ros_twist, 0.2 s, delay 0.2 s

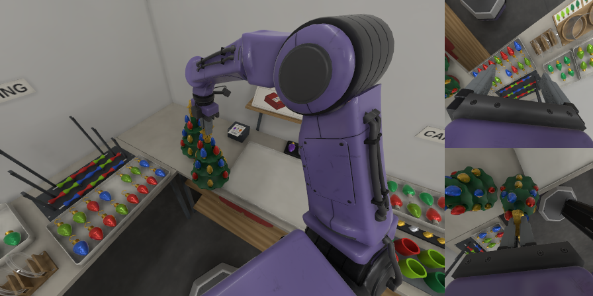R 550 -197 343, 1 0 -100, -97 -26 -1, 12. L 473 402 425, 0 0 -100, 21 98 0, 94. Base. Head -28 46. Camera 119 -37 711, 62 -33 -72, -47 -88 0

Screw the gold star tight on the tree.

right_twist: {linear: {x: 0.001, y: -0.002, z: 0.000}, angular: {x: -0.02, y: 0.00, z: -1.14}}
right_gripper: {position: 0.000}
left_twist: {linear: {x: 0.000, y: 0.000, z: 0.000}, angular: {x: 0.00, y: 0.00, z: 0.00}}
left_gripper: {position: 0.094}
cmd_vel: {linear: {x: 0.000, y: 0.000}, angular: {z: 0.00}}
head: {pan: 0.00, tilt: 0.00}
